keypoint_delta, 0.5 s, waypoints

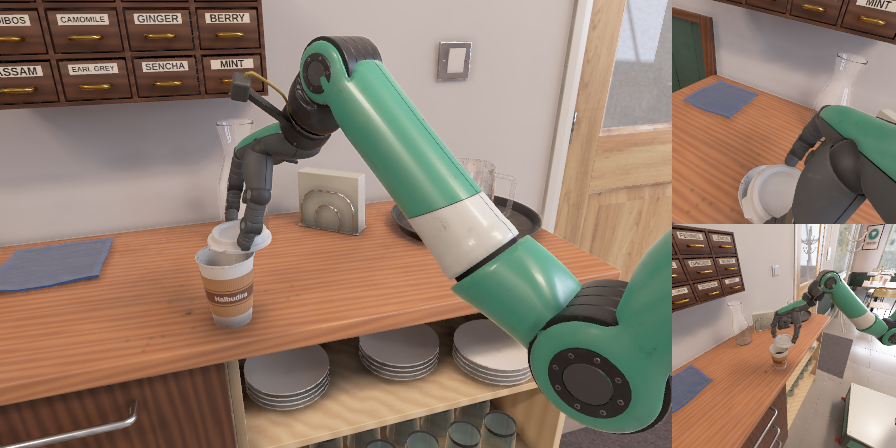R -142 243 603, -34 93 -12, -39 -2 92, 46, tips 21 14 154, 21 104 155, 9 56 79. Camera 1305, -1 38 93, 100 2 0

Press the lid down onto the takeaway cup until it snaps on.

R500526497465493524478484495t500508500i501492500m500500500
